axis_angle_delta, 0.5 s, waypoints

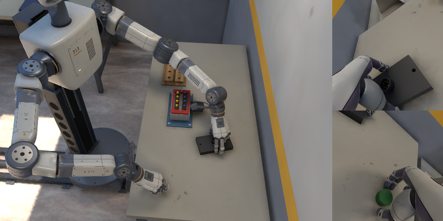R 602 -280 20, 0 0 -100, 93 37 0, 50, tips 15 15 124, 24 79 125, 6 79 125, -10 40 66, -21 39 60. L 743 37 24, 0 0 -100, -62 78 0, 96, tips 16 10 123, 24 -99 126, 6 -104 125, -10 -40 66, -21 -39 59. Base. Camera 877 -721 1144, -28 57 -77, 89 45 0

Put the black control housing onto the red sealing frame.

right position: 0.0 0.0 0.0; rotation: 0.18 -0.96 0.22 0.1; gripper: 5.0; thumb: 0.0 0.0 0.0; index: 0.0 0.0 0.0; middle: 0.0 0.0 0.0; ring: 0.0 0.0 -0.1; little: 0.0 0.0 0.0
left position: 0.1 0.0 -0.4; thumb: 0.0 0.0 0.0; index: 0.0 -0.5 -0.2; middle: 0.0 0.0 0.0; ring: 0.0 0.0 0.0; little: 0.0 0.0 0.0
base: 0.0 0.0 0.0
